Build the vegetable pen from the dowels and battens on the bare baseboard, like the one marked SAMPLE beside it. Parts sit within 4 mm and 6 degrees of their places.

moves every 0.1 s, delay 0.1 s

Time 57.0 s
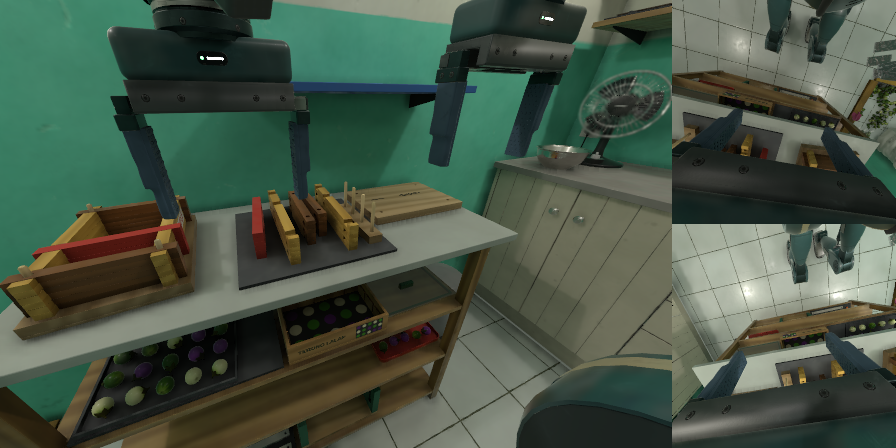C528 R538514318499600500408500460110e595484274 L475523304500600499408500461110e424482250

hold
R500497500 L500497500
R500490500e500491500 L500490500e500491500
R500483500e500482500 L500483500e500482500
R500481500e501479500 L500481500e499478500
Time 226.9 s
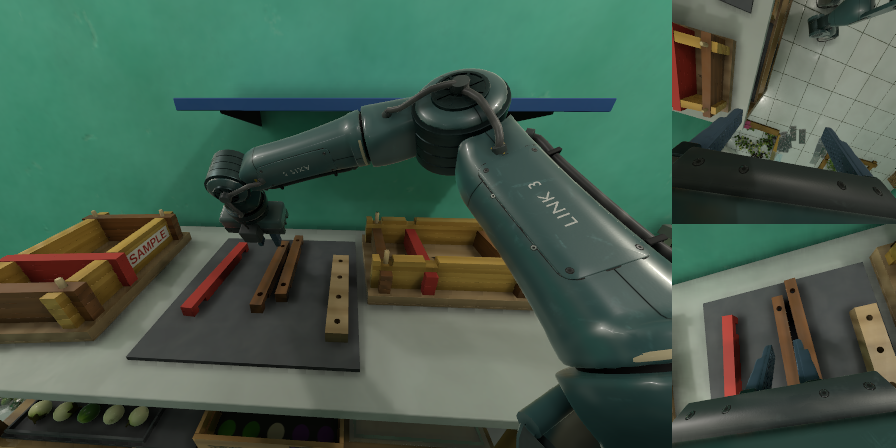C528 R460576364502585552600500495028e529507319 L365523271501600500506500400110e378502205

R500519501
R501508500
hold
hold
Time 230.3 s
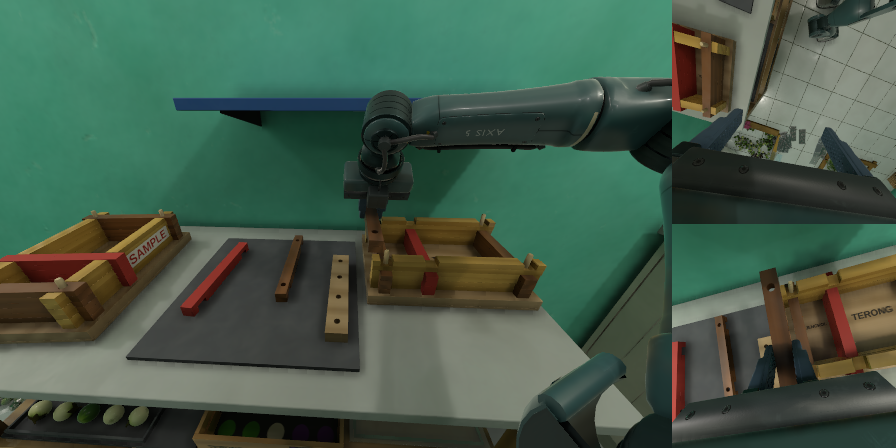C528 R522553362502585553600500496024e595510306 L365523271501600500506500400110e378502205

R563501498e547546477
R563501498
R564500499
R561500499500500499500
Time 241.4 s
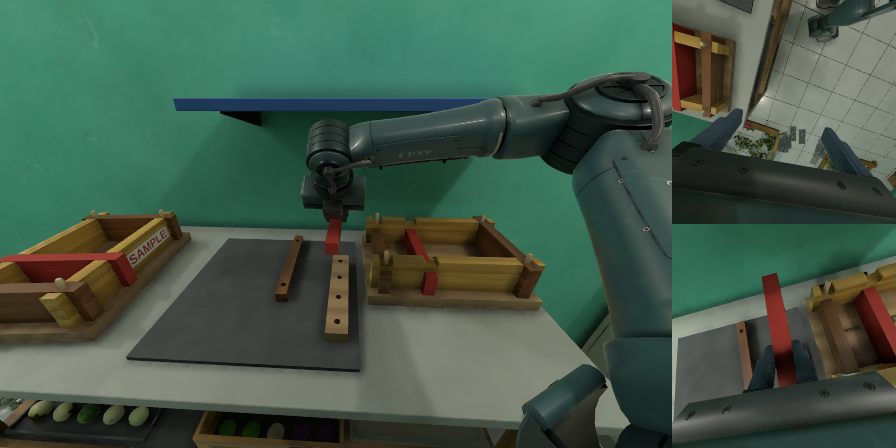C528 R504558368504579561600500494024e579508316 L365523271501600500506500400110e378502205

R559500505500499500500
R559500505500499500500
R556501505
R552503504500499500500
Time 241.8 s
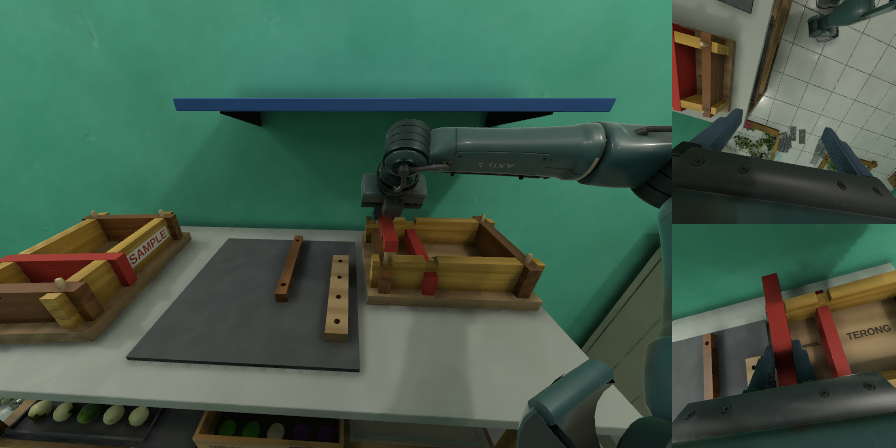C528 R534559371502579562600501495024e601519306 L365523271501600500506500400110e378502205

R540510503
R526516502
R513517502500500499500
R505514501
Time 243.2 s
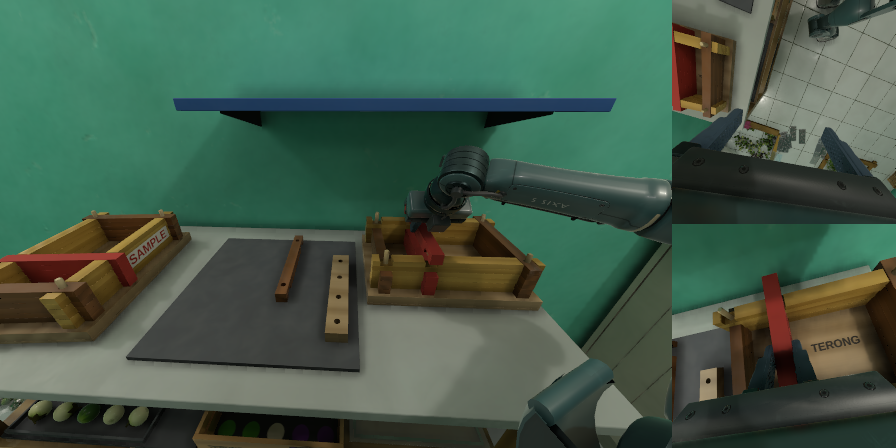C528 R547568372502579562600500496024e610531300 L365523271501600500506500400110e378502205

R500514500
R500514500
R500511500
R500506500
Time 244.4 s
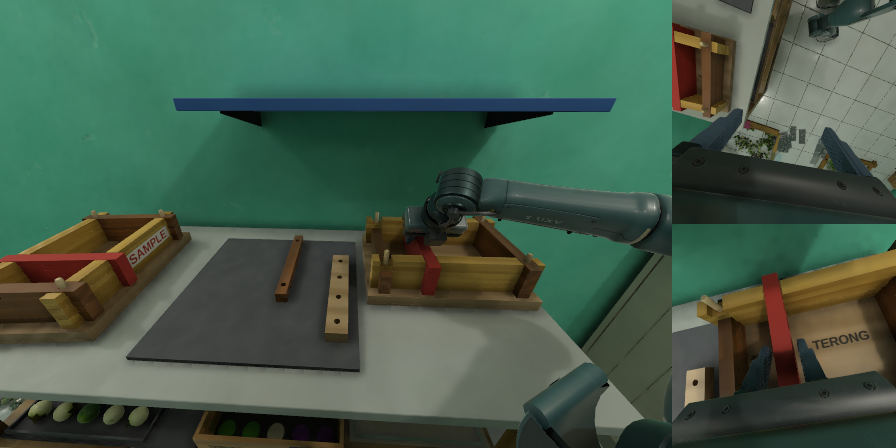C528 R547575372502579562600500496037e611533300 L365523271501600500506500400110e378502205

R499481500
R497471500
R490470500499500500500
R480476500
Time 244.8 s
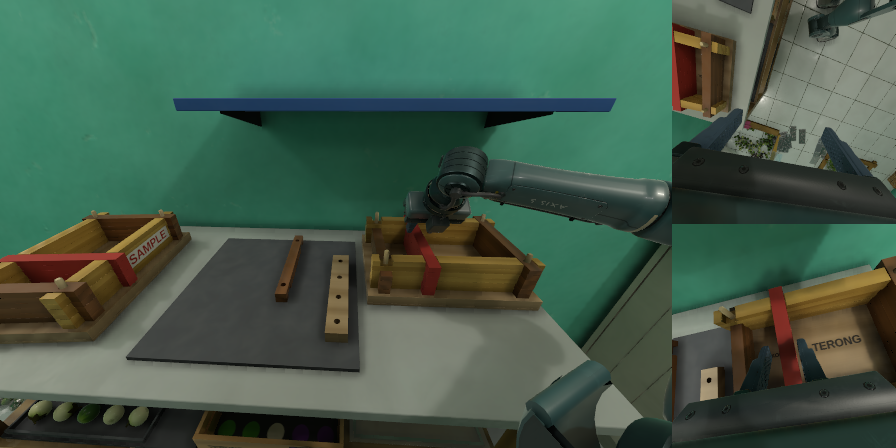C528 R545564372502579561600500497037e609529301 L365523271501600500506500400110e378502205

R467485500499500500500
R455494500498500500500e467471523
R446498500498499500500
R442499500498499500500
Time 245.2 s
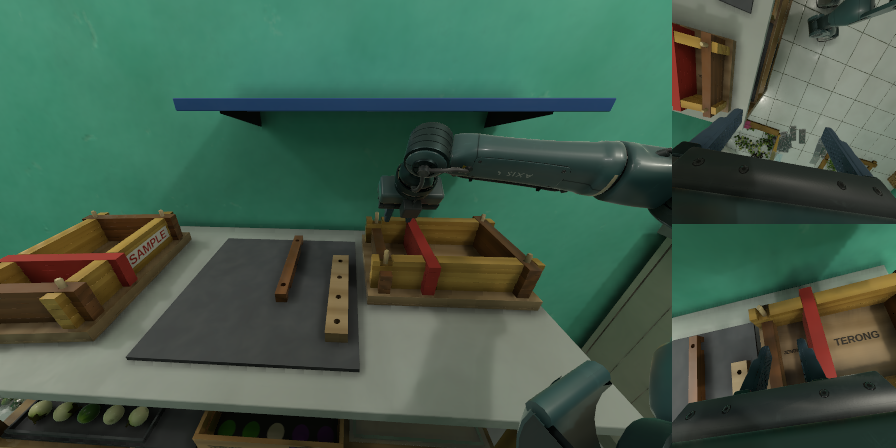C528 R526560372502580559600500497037e595517310 L365523271501600500506500400110e378502205

R441501499497500500500
R441501499497500500500e447482520
R441500500498499501500e446485516
R441499500498499501500
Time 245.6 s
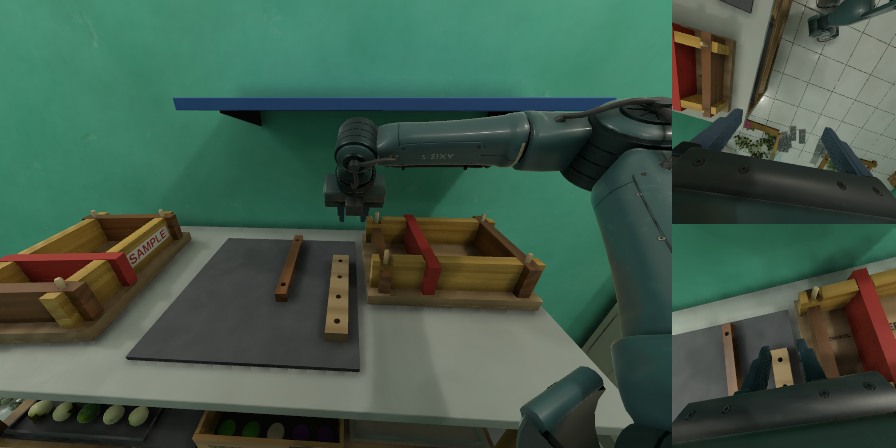C528 R497560371501583556600500497037e572509320 L365523271501600500506500400110e379502205

R442502500498499500500
R443505500498499500500
R451512500
R463523500499499501500
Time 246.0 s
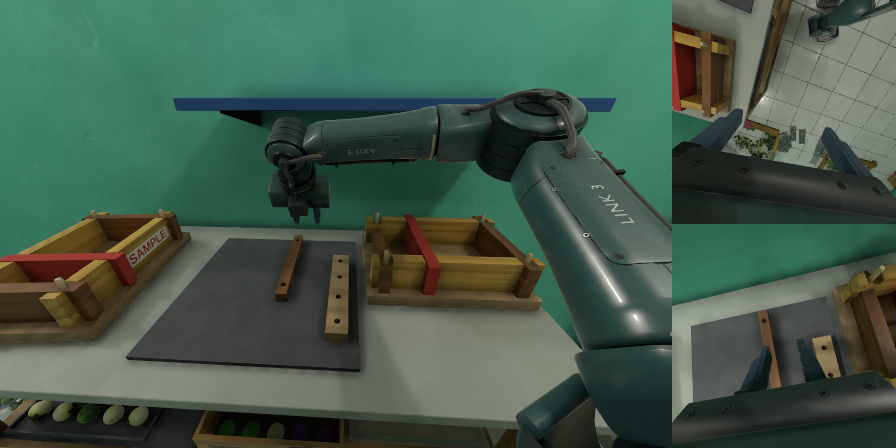C528 R476563371501585553600500498037e548510324 L365523271501600500506500400110e379502205

R477532500
R489538501
R496534501e494511504
R499524500
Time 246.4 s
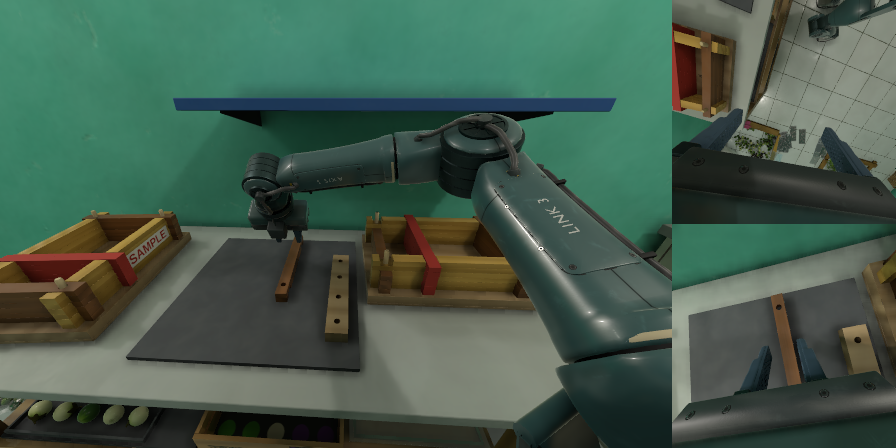C528 R469578371500585553600501499037e541516326 L365523271501600500506500400110e378502205

R500512500
R501505500
hold
hold
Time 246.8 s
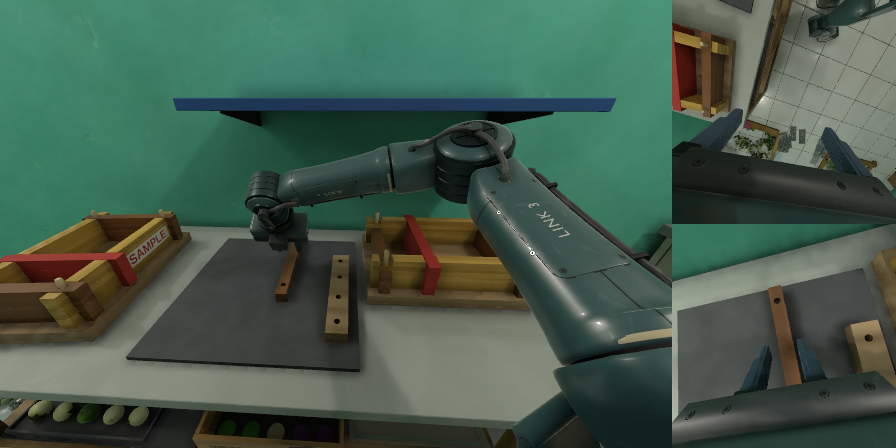C528 R469582371500585553600501499037e541517326 L365523271501600500506500400110e378502205

hold
R500504500
R500510500
R500519500
R500523500
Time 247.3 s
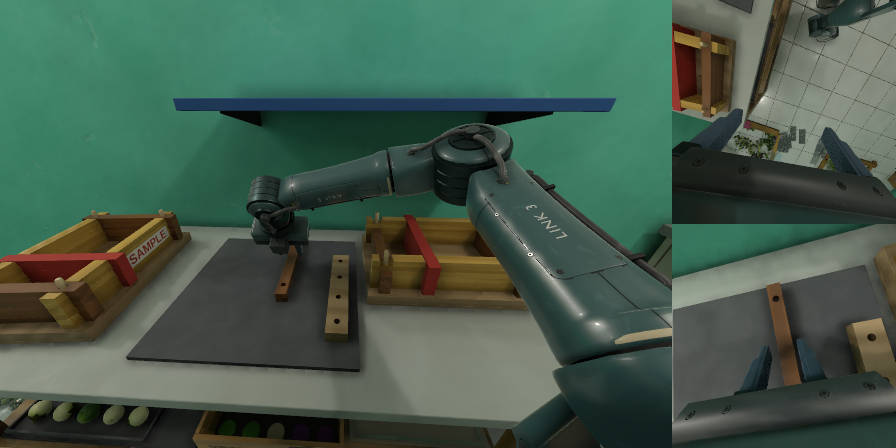C528 R469586371500585553600501499037e541519327 L365523271501600500506500400110e378502205

R499520500
R500514500500500500464
R500507500
hold
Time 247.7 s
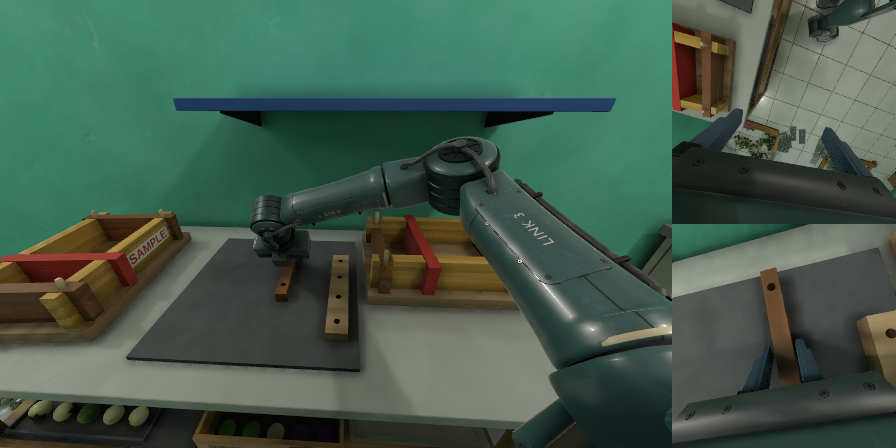C528 R469592371500585553600501499024e540523328 L365523271501600500506500400110e378502205

hold
R500499500
R500494500
R500487500
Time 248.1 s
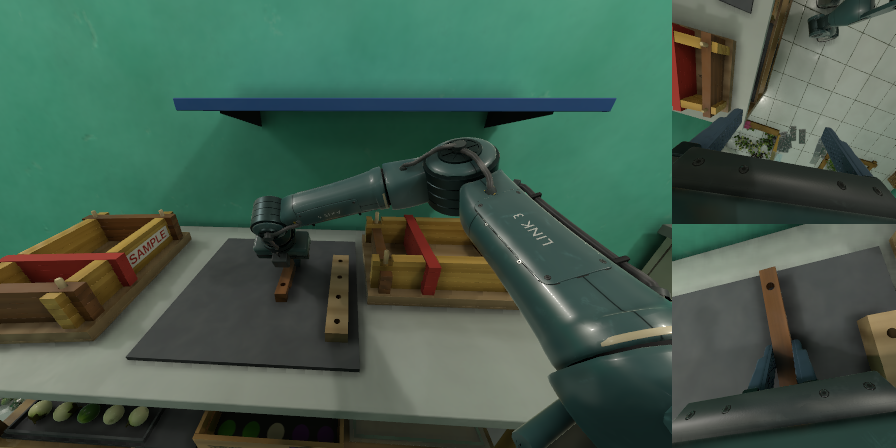C528 R469592371500585553600501499024e540522328 L365523271501600500506500400110e378502205

R500475500
R500464500
R500453500
R502447499
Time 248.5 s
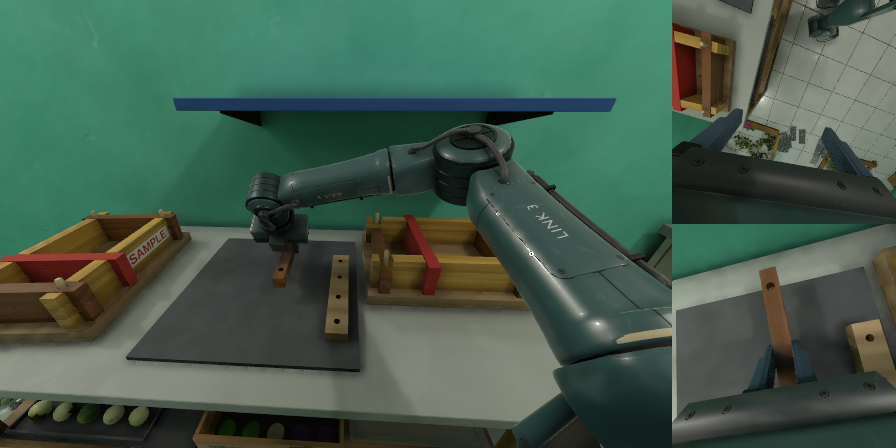C528 R469577371500585553600501499024e542516326 L365523271501600500506500400110e378502205

R508448497e509475490
R517454496
R529465493500501500500
R540477491
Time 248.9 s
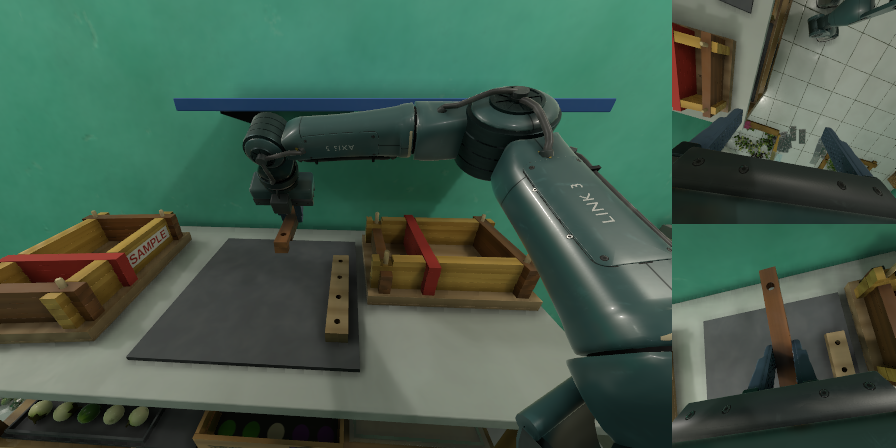C528 R477557369500585553600501498024e550507322 L365523271501600500506500400110e378502205

R547489489500501499500
R550497489
R543501490500501500500
R533502492
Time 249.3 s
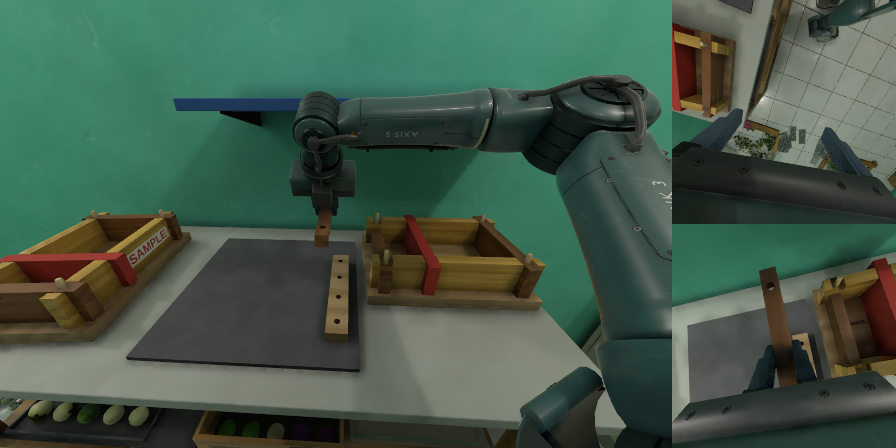C528 R497554365501585553600501497024e570507319 L365523271501600500506500400110e378502205

R520504495499501499500
R510507498
hold
R501502500
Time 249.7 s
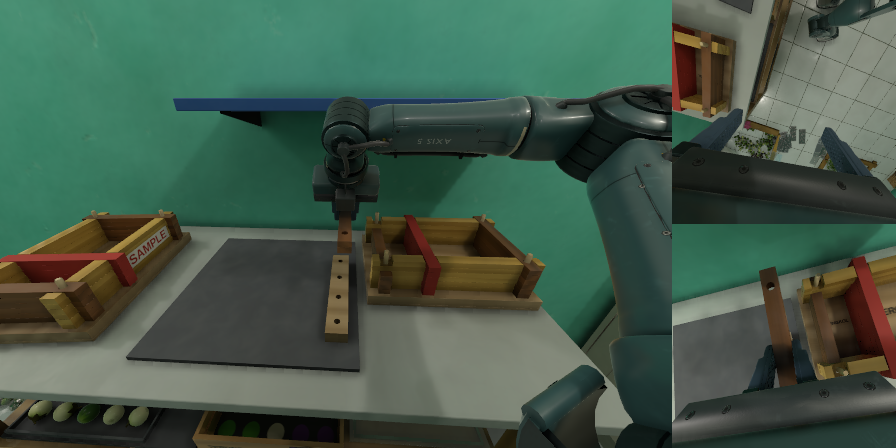C528 R503556363502585552600500496024e575508318 L365523271501600500506500400110e378502205

hold
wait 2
R504501502
R509503504
R518506508e516505495
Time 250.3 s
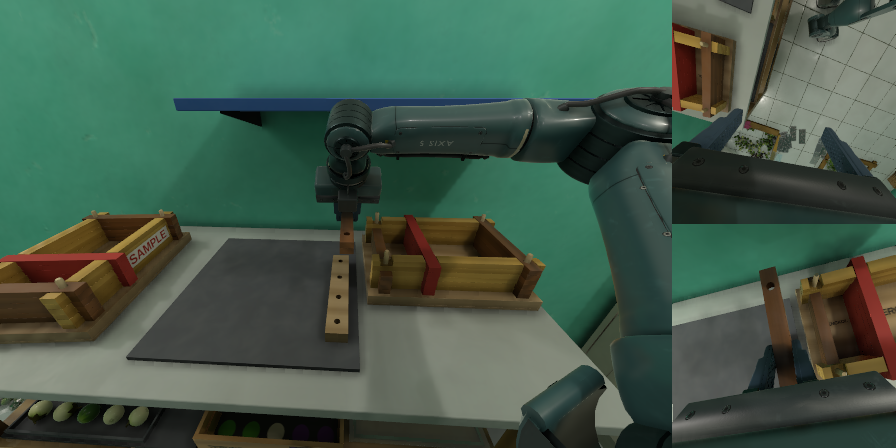C528 R505556364502585552600500497024e577509318 L365523271501600500506500400110e378502205

R527508511e522508493
R533510513e527512492
R535511515
R530510513501500500500
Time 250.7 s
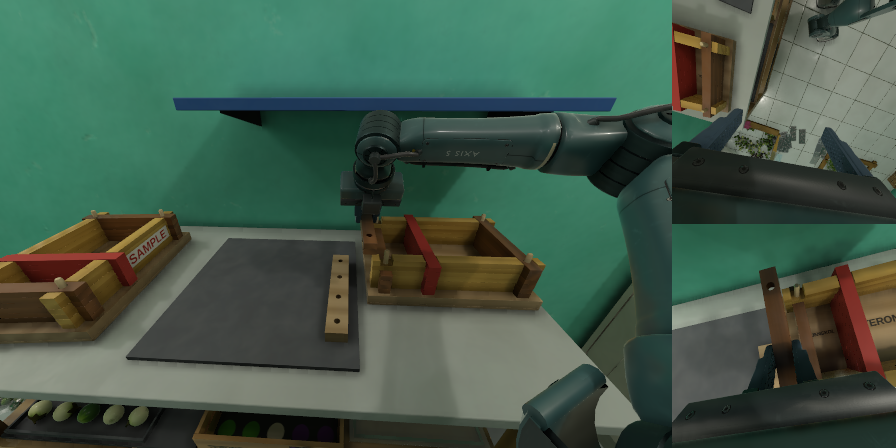C528 R518561370502585552600500497024e588514314 L365523271501600500506500400110e378502205

R522510508
R511510504
R504510502
R501508500
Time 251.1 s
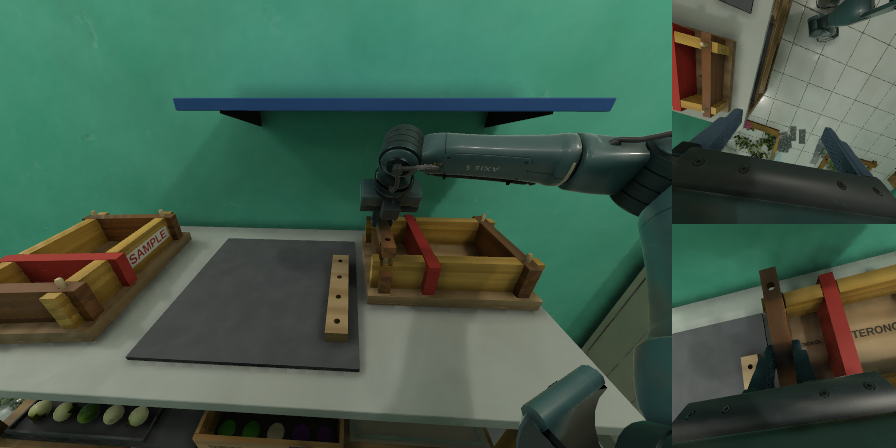C528 R524565373502585553600500497024e592518313 L365523271501600500506500400110e378502205

R500507500
R500507500
R500508500
hold
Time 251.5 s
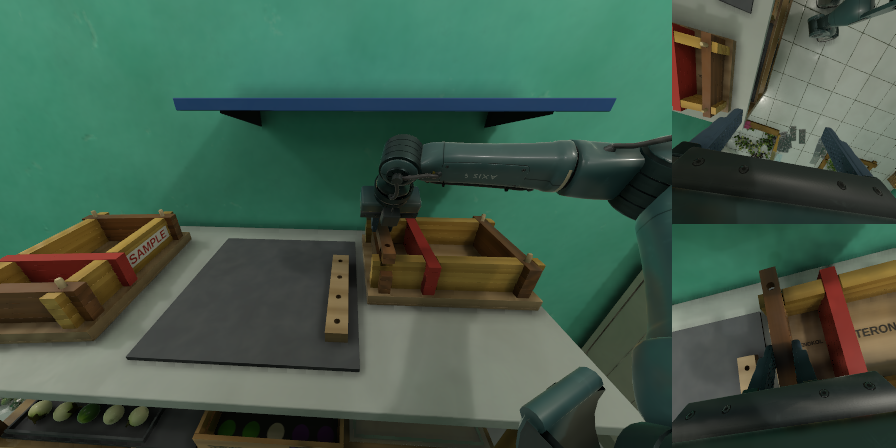C528 R524568373502585553600500497024e593519313 L365523271501600500506500400110e378502205

R500502500
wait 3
R500500499
R500502499
R500507500
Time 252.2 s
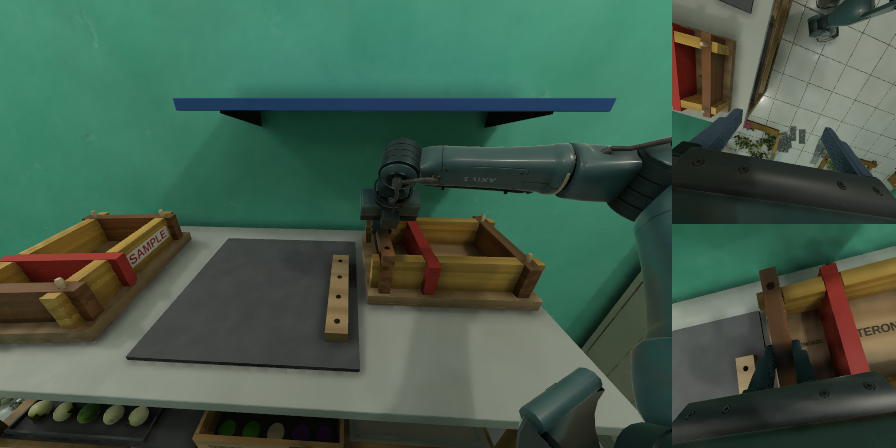C528 R524569372502585553600500497024e593520314 L365523271501600500506500400110e378502205

R500511500
R500513500
R500512500
R500507500
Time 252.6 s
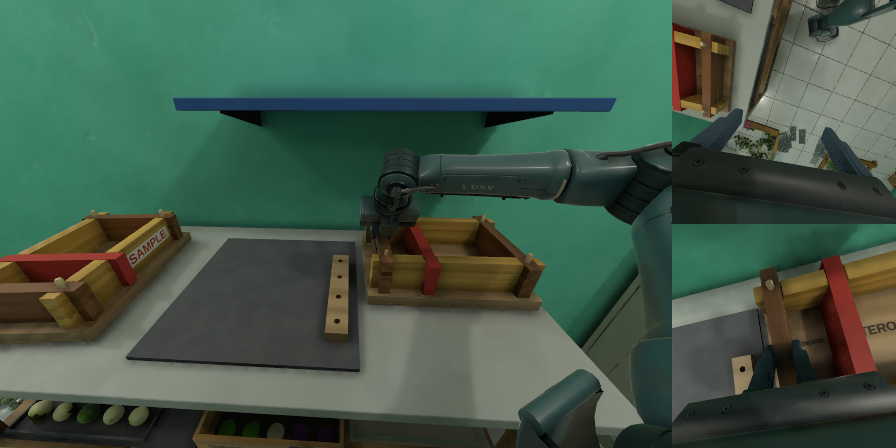C528 R524574372502585553600500497024e593522314 L365523271501600500506500400110e378502205

hold
hold
R500501500500500500513
hold
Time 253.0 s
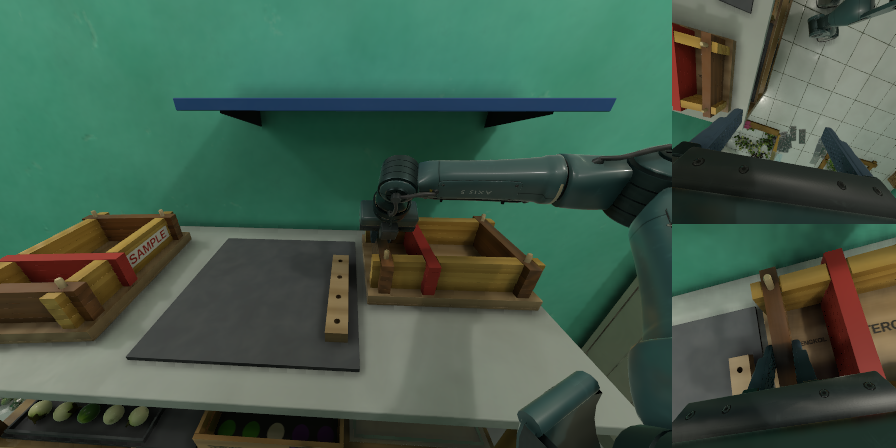C528 R524575372502585553600500497024e593522314 L365523271501600500506500400110e378502205

hold
hold
R500497500500500500504
R500492500
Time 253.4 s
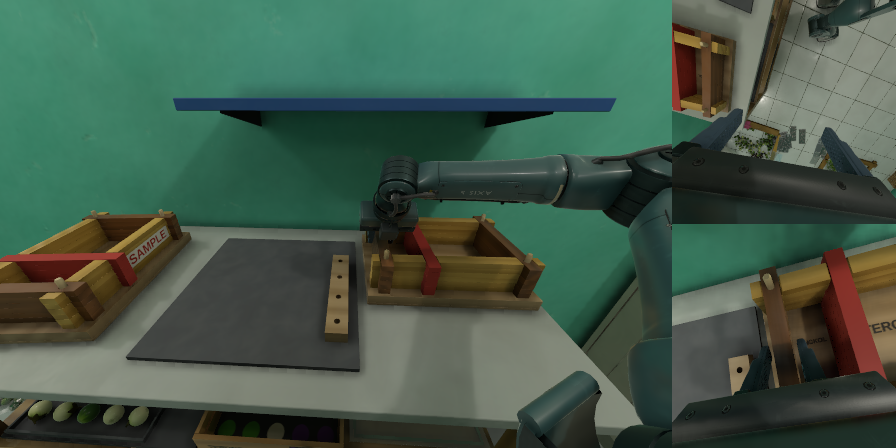C528 R524575372502585553600500497041e593522314 L365523271501600500506500400110e378502205

R500483499e500491497
R500472498
R499467492
R499469483
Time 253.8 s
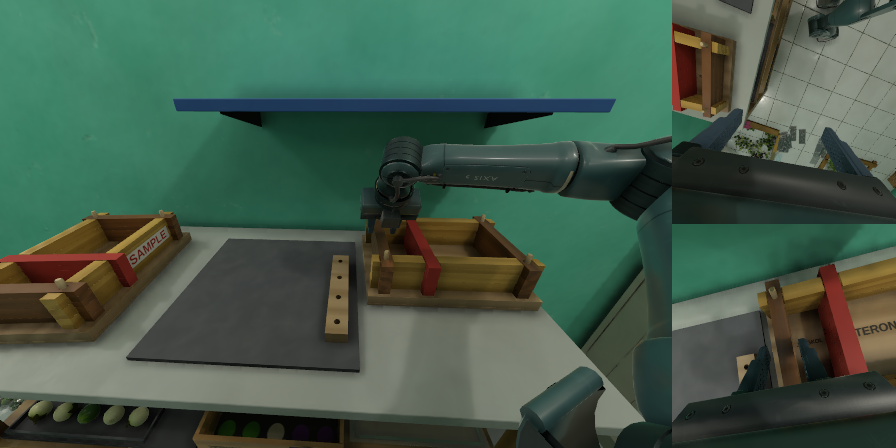C528 R524565371502585553600500497041e593518313 L365523271501600500506500400110e378502205

R499474471
R499478460500501500500
R498482457e506490490
R498486460e504489490
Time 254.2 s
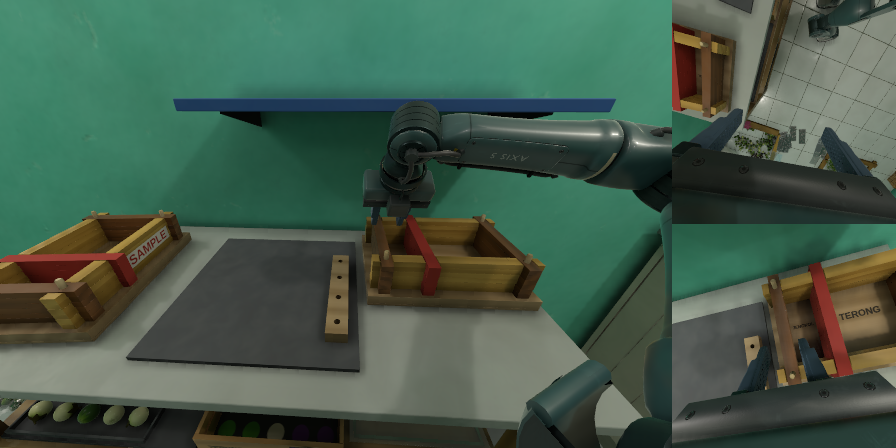C528 R523554355502585553600500496041e596515309 L365523271501600500506500400110e378502205

R499490469
R499494480
R499497490
hold
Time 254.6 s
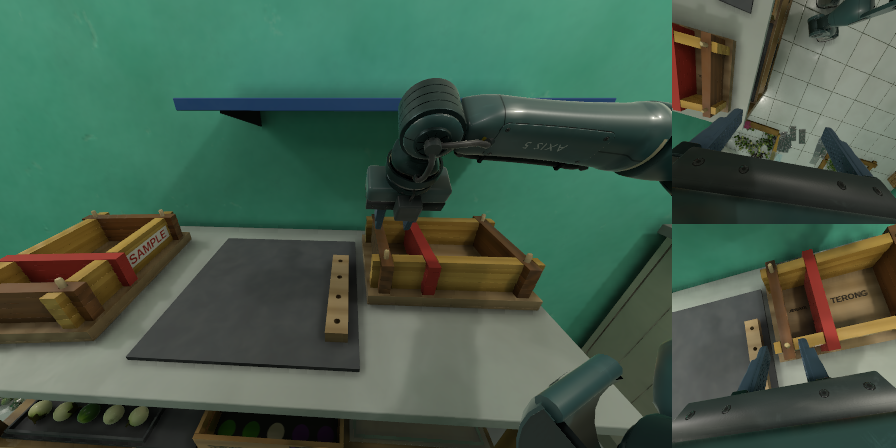C528 R523551346502585553600500496041e596512307 L365523271501600500506500400110e378502205

R500500499
hold
hold
hold
